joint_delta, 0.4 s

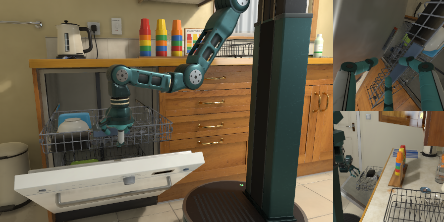R joints -23 29 72 0 -101 100, 525 85 630, 14 -63 -76, 17 -74 65, 56, tips 0 -36 152, 32 18 152, -32 18 153. Torso joints 485. Base. Camera 440 983 890, -10 -98 -19, -99 11 -1

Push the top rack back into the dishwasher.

R502497489502515495500t500500500i500500500m500500500 B500500500
